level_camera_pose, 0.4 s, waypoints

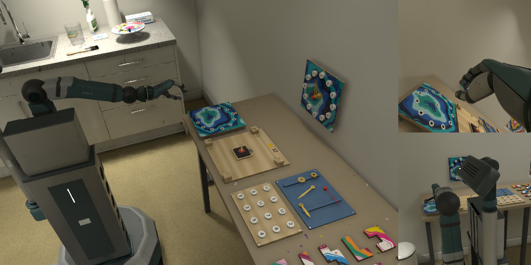R -145 699 1198, 68 71 20, 68 -71 21, 18, tips 16 31 124, 21 63 125, 4 63 125. Base. Camera 872, -5 61 79, 100 9 0
R464675550568571520568429521018t500500500i500500500m500500500 B500500500

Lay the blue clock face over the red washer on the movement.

R467703549583550525548413514018t500499500m499500500
